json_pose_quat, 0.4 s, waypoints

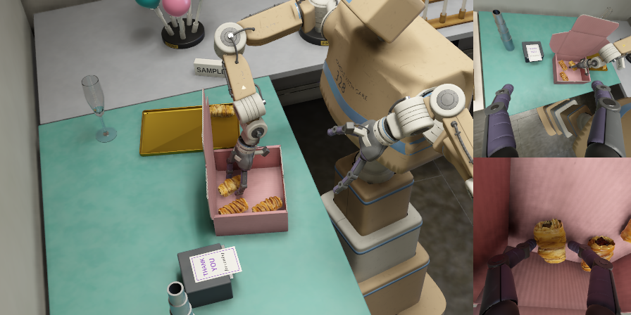R 415 -154 22, 34 -2 -94, 7 100 0, 52, tips 0 -34 146, 0 34 146. L 308 241 451, 48 -47 -74, -42 -87 27, 126, tips 0 75 146, 0 -74 147. Base. Camera 902 1130 1628, -25 -63 -73, -90 44 -7
{"right": {"position": [0.415, -0.154, 0.022], "rotation": [0.174, 0.035, 0.984, -0.006], "gripper": 0.052, "thumb": [0.000, -0.034, 0.146], "index": [0.000, 0.034, 0.146]}, "left": {"position": [0.308, 0.241, 0.451], "rotation": [0.201, 0.919, -0.163, 0.297], "gripper": 0.126, "thumb": [0.000, 0.075, 0.146], "index": [0.000, -0.074, 0.147]}, "base": [0.000, 0.000, 0.000]}

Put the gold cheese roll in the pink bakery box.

{"right": {"position": [0.403, -0.173, 0.120], "rotation": [0.156, 0.089, 0.984, -0.019], "thumb": [0.000, -0.035, 0.146]}}
